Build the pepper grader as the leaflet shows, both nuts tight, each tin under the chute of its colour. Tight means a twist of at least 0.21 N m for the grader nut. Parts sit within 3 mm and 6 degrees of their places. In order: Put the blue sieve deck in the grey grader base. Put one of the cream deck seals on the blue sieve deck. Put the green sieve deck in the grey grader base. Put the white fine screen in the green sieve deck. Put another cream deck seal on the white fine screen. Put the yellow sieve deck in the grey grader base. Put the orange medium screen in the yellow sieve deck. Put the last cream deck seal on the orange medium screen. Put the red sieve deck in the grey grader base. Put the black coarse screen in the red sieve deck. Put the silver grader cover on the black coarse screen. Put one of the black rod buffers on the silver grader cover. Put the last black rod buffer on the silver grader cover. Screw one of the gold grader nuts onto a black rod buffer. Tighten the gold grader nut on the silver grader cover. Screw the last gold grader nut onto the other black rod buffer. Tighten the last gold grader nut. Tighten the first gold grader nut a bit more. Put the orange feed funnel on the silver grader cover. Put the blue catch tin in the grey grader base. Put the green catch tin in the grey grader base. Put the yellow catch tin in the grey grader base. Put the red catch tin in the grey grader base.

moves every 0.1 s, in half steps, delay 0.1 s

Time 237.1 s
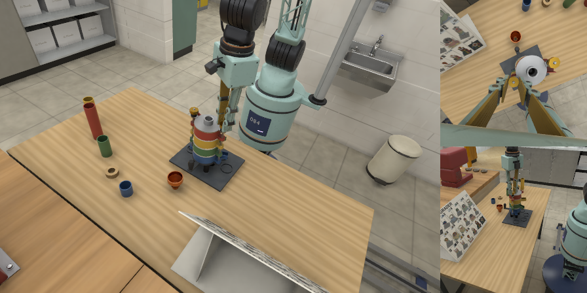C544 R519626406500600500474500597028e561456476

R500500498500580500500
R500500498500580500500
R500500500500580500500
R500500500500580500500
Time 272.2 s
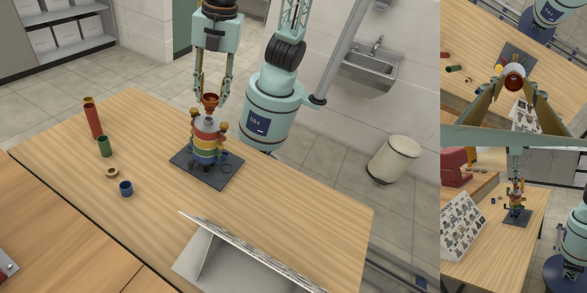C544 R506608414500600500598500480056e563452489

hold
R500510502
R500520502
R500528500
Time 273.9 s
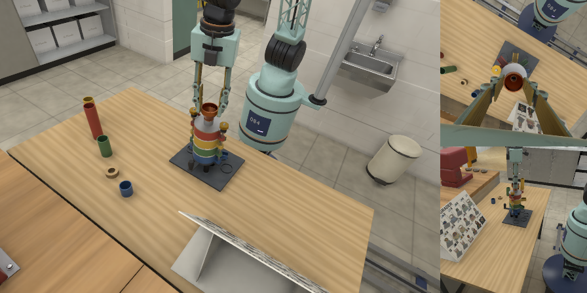C544 R506618414501600499598499480060e559454484

hold
hold
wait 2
R500488500
R498470499
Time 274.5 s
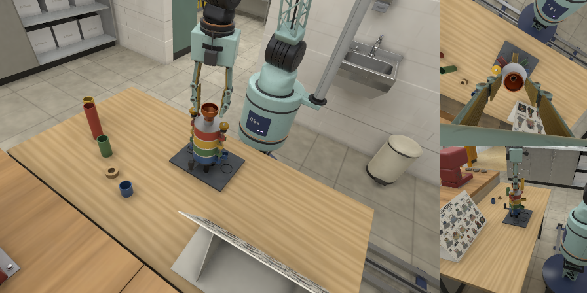C544 R506618414501600499598499480070e559454485

R488444493502498500500
R472434484504492499500
R438458463508482500500
R411494445512472499500
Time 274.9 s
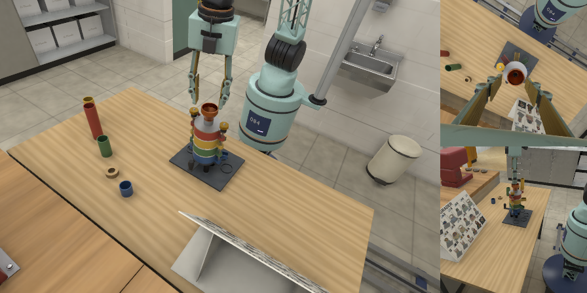C544 R502606412501600501599500484070e559454485

R400532435514470499500
R404552442512472499500
R414570448511474502500
R419584451509476504500
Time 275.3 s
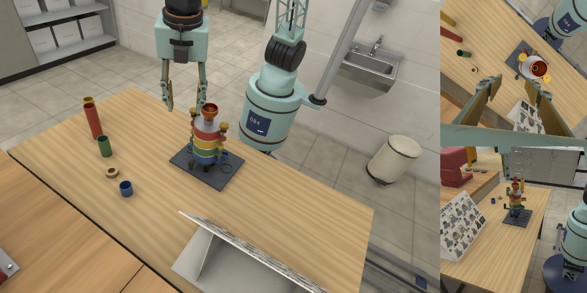C544 R482612399502599510600498505070e540465464

R423588452508476506500
R423590452506476507500
R423592452506476507500
R423590454506476509500
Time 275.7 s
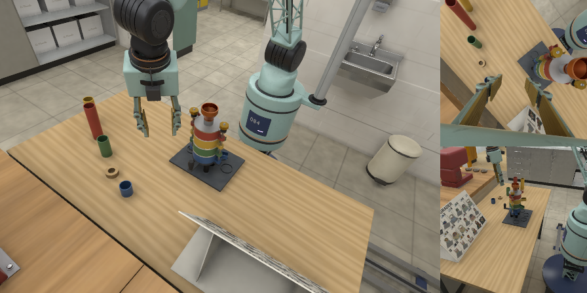C544 R466631389499598518597497523070e525480445

R423590452506476509500
R425590454504476509500
R431586459504478509500
R440580465504482509500
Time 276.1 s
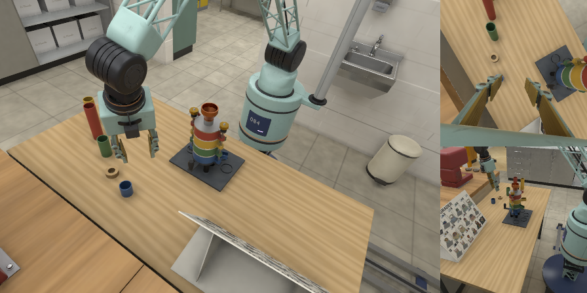C544 R450649379493597523592497539070e513497430

R459566473502486508500
R474552484499490506500
R486536491
R493528496497496505500
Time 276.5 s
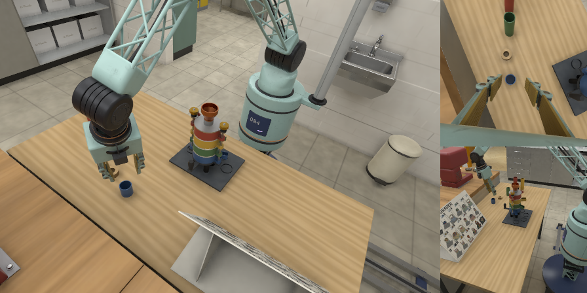C544 R442662374489596525589498546070e508506423

R498516500
R500508500
R500504498
hold
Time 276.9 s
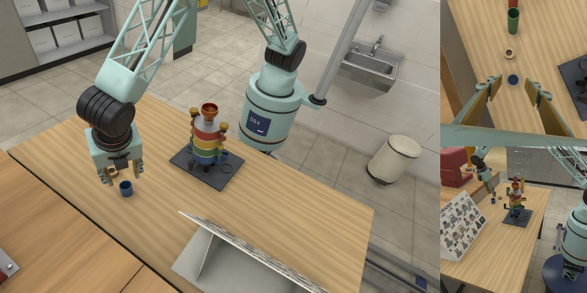C544 R441665374487596524588500547070e508507423

hold
hold
R500518500500500500490
R500536500
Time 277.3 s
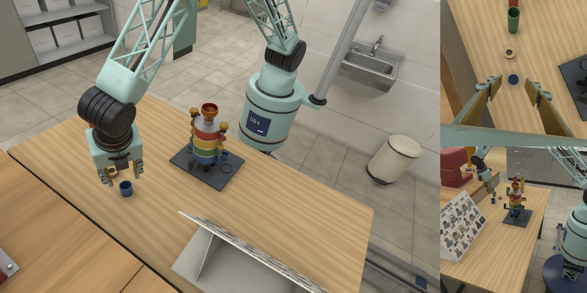C544 R441666374487596524588500547069e507507422

R500556500
R500560500
R500550500
R500532500
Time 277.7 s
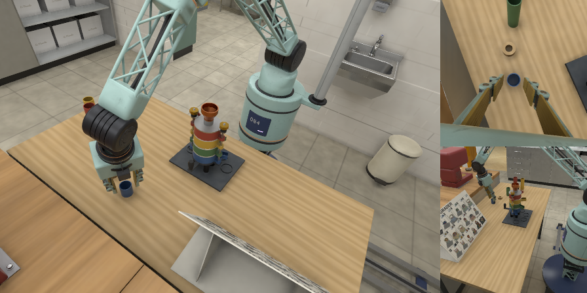C544 R441678373488596525588499547060e504514418

R502516500
R500510498
R500504500
hold
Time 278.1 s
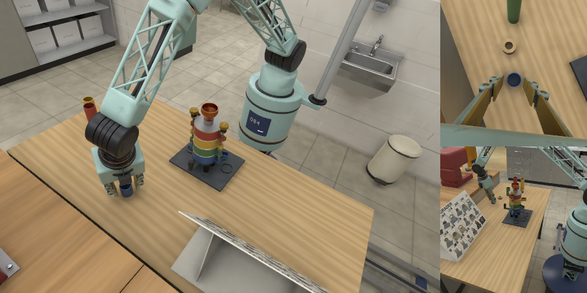C544 R441681373487596524588500547060e504515417

hold
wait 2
R500500500500500500472
hold
hold
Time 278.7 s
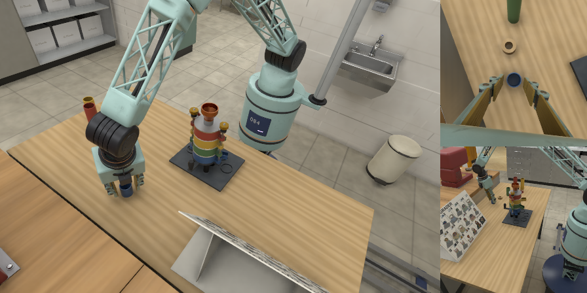C544 R441681374487596524588500547057e504515417

hold
hold
hold
hold
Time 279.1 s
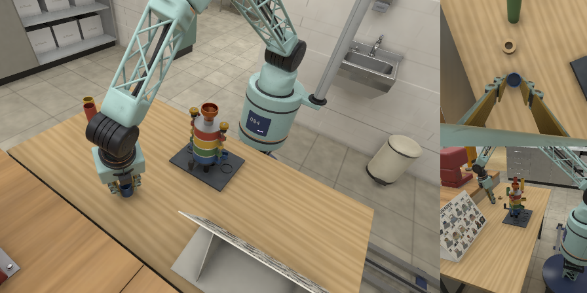C544 R441681374487596524588500547040e504515417

hold
R502486500
R508470498
R527450494500496500500
R553440490500490500500
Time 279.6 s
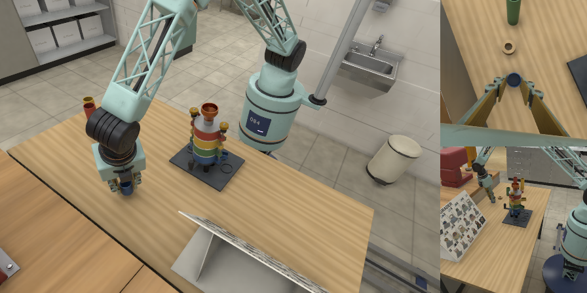C544 R443675373487596523587500548040e507511419

R585442484502486500500
R606456481502484500500
R616468479503482497500
R620468484503480497500
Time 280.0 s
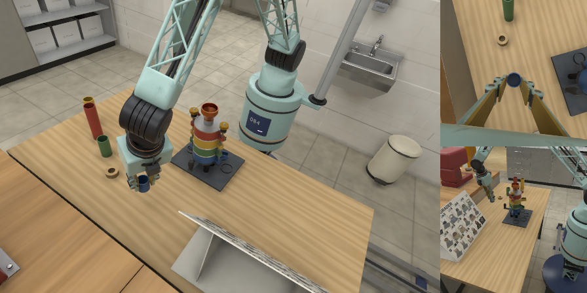C544 R465665369482596522581502559040e523498420

R621472492501480496500
R622480504501480496500
R620496519501478496500
R620510531503478495500
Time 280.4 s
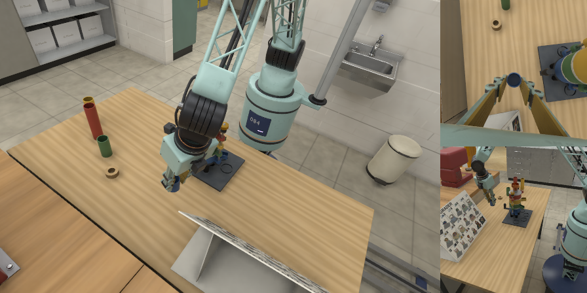C544 R490661370478596518570502571040e541488423

R617516542503478495500
R613516553503480493500
R607516563501480494500
R603518570503480495500
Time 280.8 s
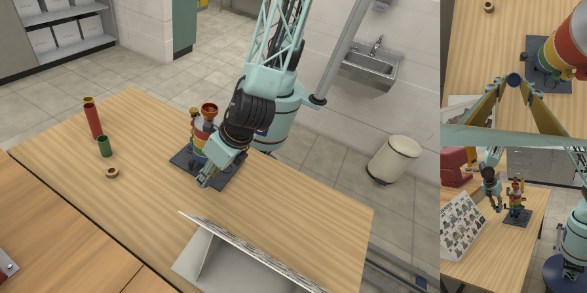C544 R515664381476596514557502582040e554481426

R598518578503480495500
R591518581503480495500
R581516584503482495500
R569518576503484495500
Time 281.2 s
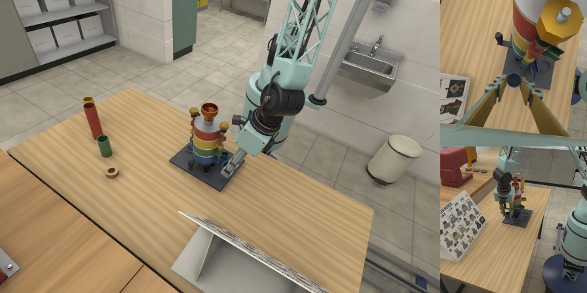C544 R534667398474596510543502590040e566476431

R551524560505488495500
R537526543505494495500
R520526524503498497500
R510522514501498498500
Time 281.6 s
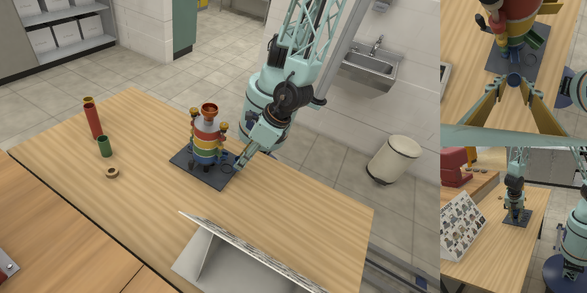C544 R543672408474596510538501593040e570477429

R503516505
R500510502
R500506502
hold
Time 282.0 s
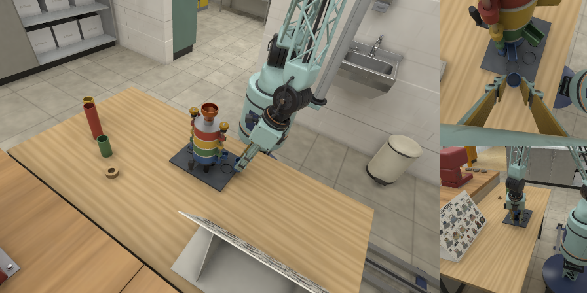C544 R543675408475596510537500593040e569478427

R500500500
hold
hold
R490502502
R480504503
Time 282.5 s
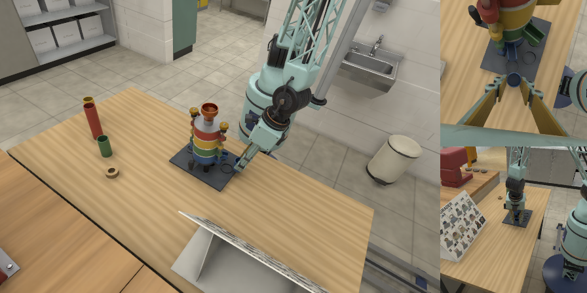C544 R543675408475596510537500593040e569478427

R470504505
R466504506
R462502505
R466500504
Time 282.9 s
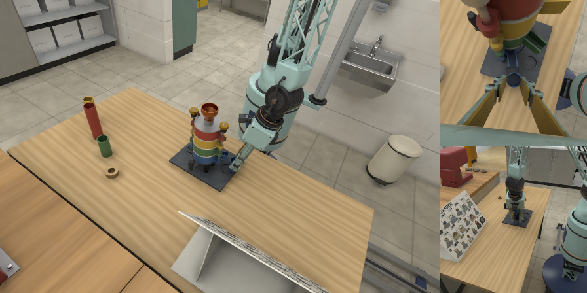C544 R537676410476597510537500593040e562479427

R476504504
R488508501
R496510499
R500506500
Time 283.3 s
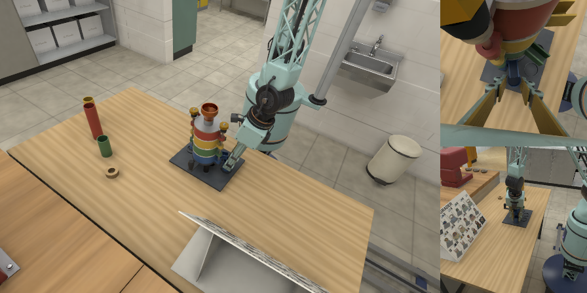C544 R532677410476597510537500593040e560480426

R500504500
R500502500
hold
hold
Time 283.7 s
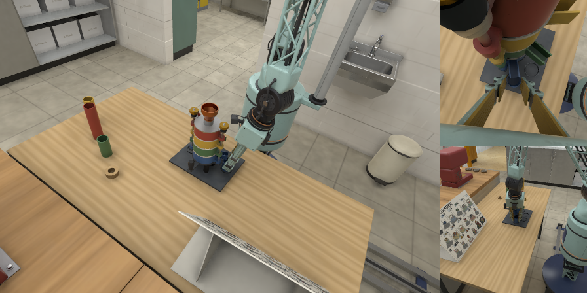C544 R532678410475596510537500593040e560481425

R500502500500500500515
R500502500500500500510
hold
hold
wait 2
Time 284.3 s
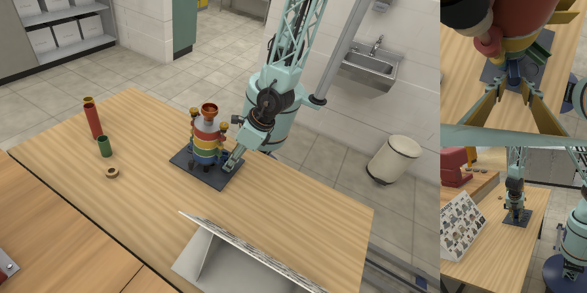C544 R532678410475596510537500593040e560481425

hold
hold
hold
hold
R514490499
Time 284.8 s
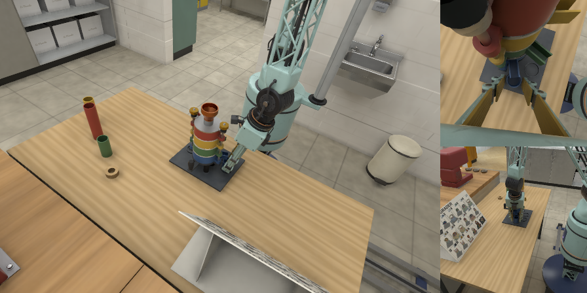C544 R532678410475596510537500593051e560481425

R530480495
R548462493
R553450492
R544450496
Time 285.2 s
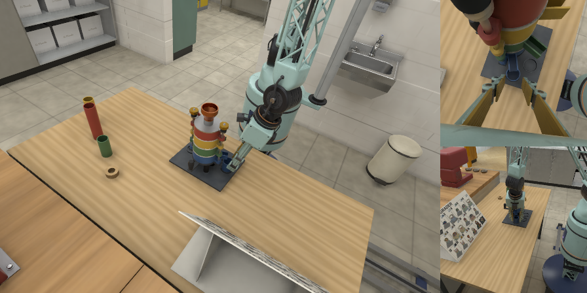C544 R539672409475596510537500593051e569475431

R524464496
R510484498
hold
hold
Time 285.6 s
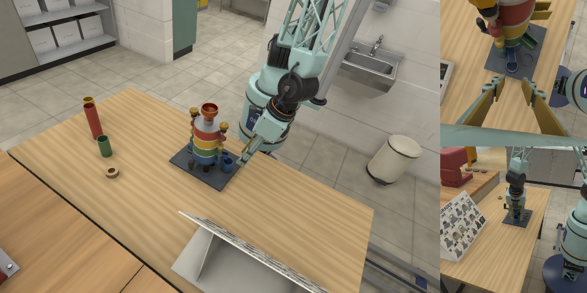C544 R544665408475596510537501593051e572472436

R500500500
hold
B500506500
B500517500
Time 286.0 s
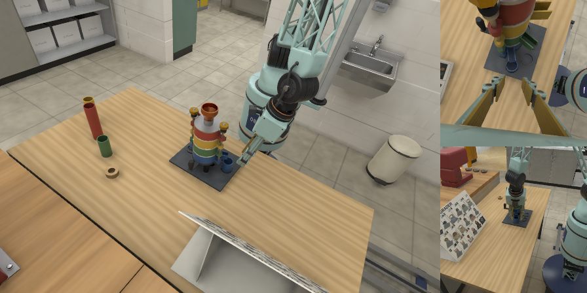C544 R544665408475596510537500593051e572472436

B499529500
B499540500
B500549500
B500556500
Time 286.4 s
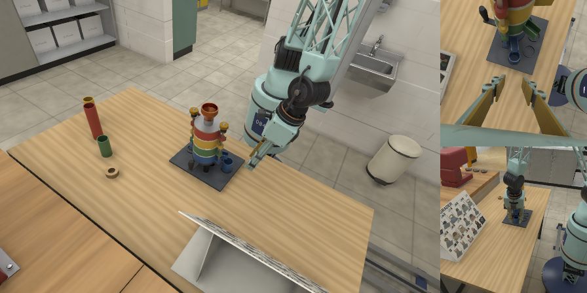C544 R556665401476596509537500593051e586472428

B499560501
R500500500 B499561501
B500560500
B500557500
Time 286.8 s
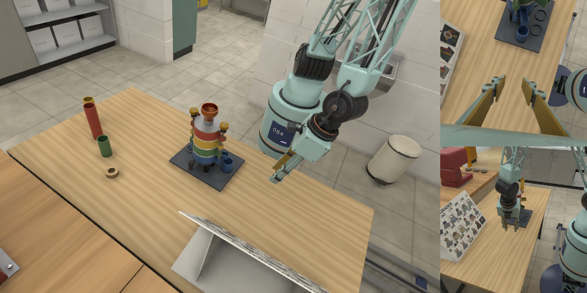C544 R578665387475596510537500593051e608472413

B499552500
B499544500
B500534500
B500523500
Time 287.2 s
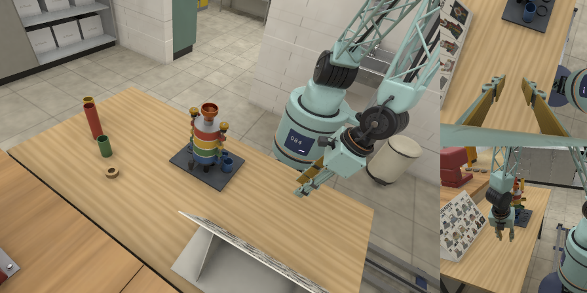C544 R596666376475596510537500593051e625472403

B500511500
hold
hold
hold
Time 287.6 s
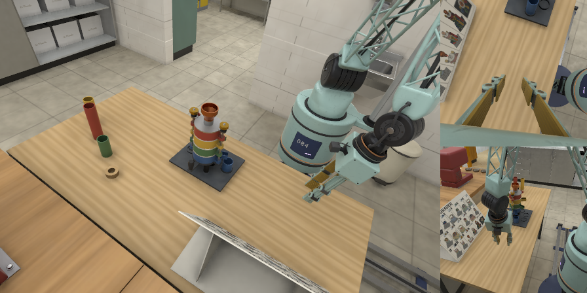C544 R600666374475596510537500593051e627472402

hold
R498486500500500500509
R492468500
R471448499500498498500
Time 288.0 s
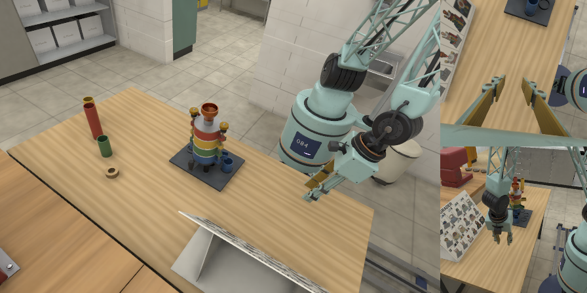C544 R599664374475596510537500593051e627470405

R442436497500496498500
R411440496499494496500
R390450495499492496500
R377458494500490498500
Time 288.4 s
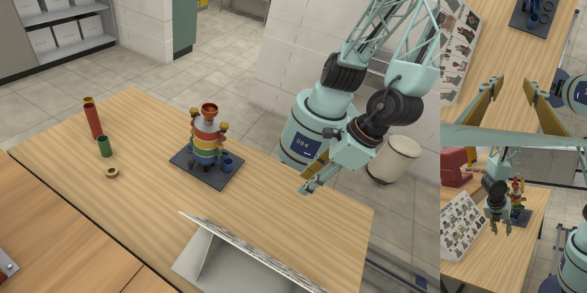C544 R585651373478597508533500594060e618464419

R376460496500490500500
R374460497500492500500
R374460497498492500500
R375460503499490502500
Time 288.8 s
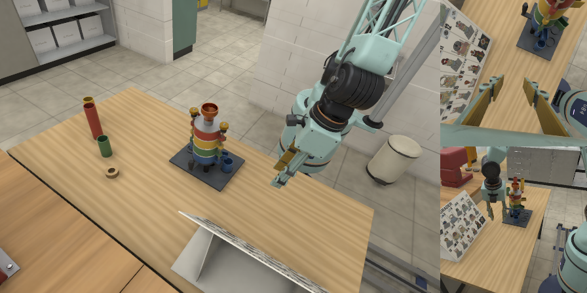C544 R559642372482598506527499596060e606463427

R376460507499490502500
R375460511500492500500
R376458515500492500500
R376458515500490502500
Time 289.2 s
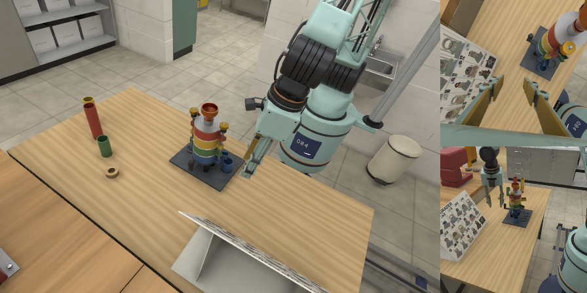C544 R532633373485599503520500598060e595464433

R377460517500490502500
R376466521500492502500
R374476525500492500500
R373486530500490500500
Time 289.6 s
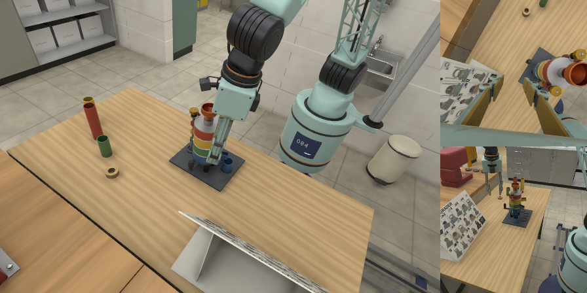C544 R506625377488599502513500599060e583467436

R373500536500490500500
R376512541500490500500
R377518545500490500500
R380522547500490500500
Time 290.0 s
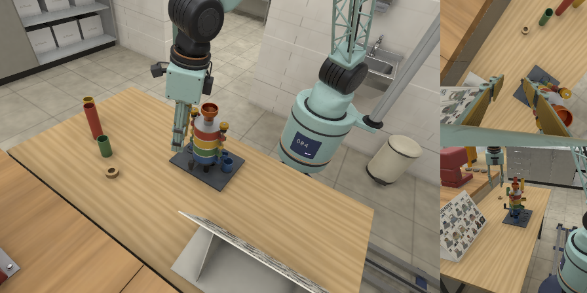C544 R480625384492600500505500600060e565475438

R380524551500492500500
R381524555500492502500
R382526557502490501500
R385524560502490500500
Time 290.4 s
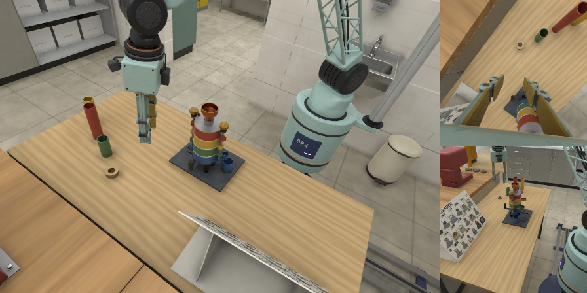C544 R454629395495600499498501600060e547486441

R388526563500492500500
R388524567500492500500
R390524567500492500500
R395528562502492500500
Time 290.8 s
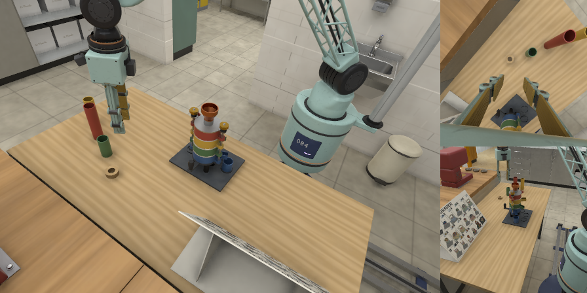C544 R430633408499600499491501600060e529500446

R409530556502492501500
R428532544501494504500
R452532530501496504500
R473528517
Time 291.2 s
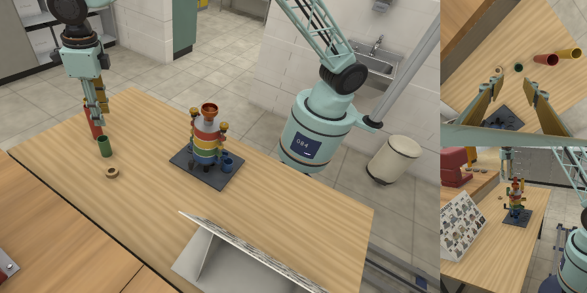C544 R412639419501600499486501599060e516512450

R485524508
R495518503
R498512500
hold
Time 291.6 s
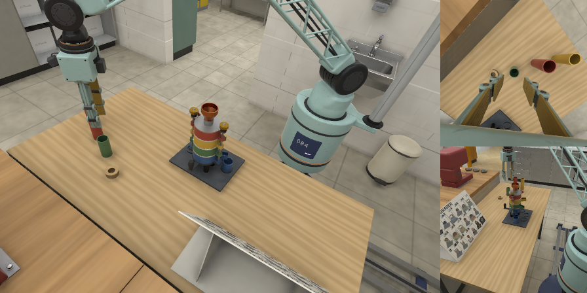C544 R410644420500600499486501599060e515514450

R500502500
R500502500500500500500
hold
hold
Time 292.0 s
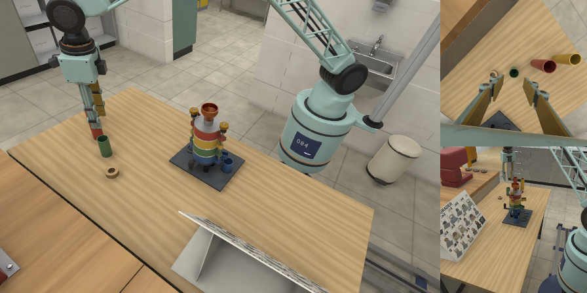C544 R410644420500600500486500599060e515514450

hold
R500510500
R500524500
R500546500
R500562500
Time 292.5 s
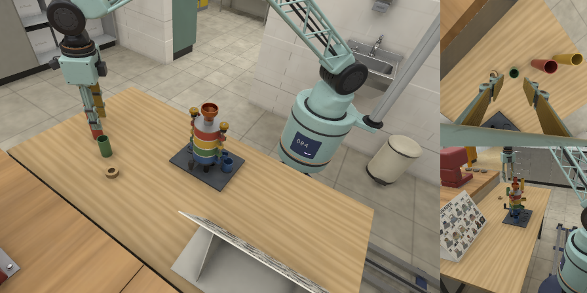C544 R410648420500600500486500599060e513517450

R498570500
R500570500
R500558500
R500546500
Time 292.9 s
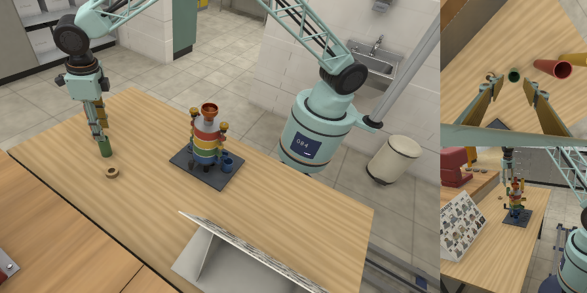C544 R409663420500600500486500599060e509523449

R500532500
R500522500
R500512500
R500508500
